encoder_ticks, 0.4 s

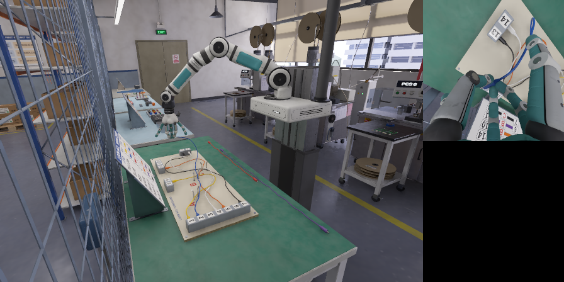R joints 31 56 78 0 46 -108, 600 -329 983, -1 1 -100, 23 97 0, 8, tips 0 -12 145, 89 -29 145, 7 9 145, -7 10 146, -97 -32 142. Torso joints 856. Base. Camera 883 987 1443, -36 -86 -36, -92 40 -4
2405,2683,2937,2051,2575,816,8,0,-12,145,89,-29,145,7,9,145,-7,10,146,-97,-32,142,856,0,0,2048

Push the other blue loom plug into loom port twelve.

2372,2760,2896,2051,2539,661,0,0,-3,140,90,-29,145,2,3,141,-2,2,141,-99,-32,140,856,0,0,2048
